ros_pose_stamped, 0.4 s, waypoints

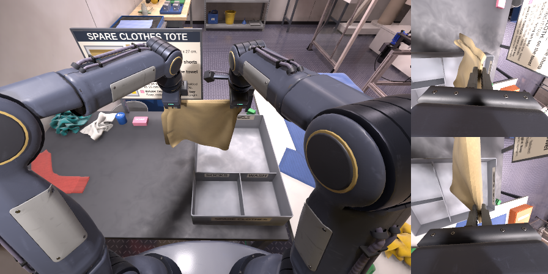R 551 -95 391, 42 0 -91, 91 1 42, 8. L 550 98 391, 42 1 -91, 91 1 42, 8. Base. Head 0 49. Camera 51 0 785, 66 0 -75, 0 -100 0
right_pose: {position: {x: 0.5510, y: -0.0950, z: 0.3908}, orientation: {x: 0.688, y: 0.692, z: 0.153, w: 0.153}}
right_gripper: {position: 0.0080}
left_pose: {position: {x: 0.5495, y: 0.0980, z: 0.3912}, orientation: {x: 0.687, y: 0.694, z: 0.154, w: 0.151}}
left_gripper: {position: 0.0080}
base: {forward: 0.0000, left: 0.0000, turn_left: 0.000}
head: {pan: 0.001, tilt: 0.850}

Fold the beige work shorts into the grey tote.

right_pose: {position: {x: 0.5677, y: -0.1426, z: 0.3895}, orientation: {x: 0.679, y: 0.683, z: 0.190, w: 0.191}}
right_gripper: {position: 0.0050}
left_pose: {position: {x: 0.5672, y: 0.0513, z: 0.3902}, orientation: {x: 0.679, y: 0.683, z: 0.191, w: 0.188}}
left_gripper: {position: 0.0049}
base: {forward: 0.0001, left: -0.0002, turn_left: 0.000}
head: {pan: 0.002, tilt: 0.848}
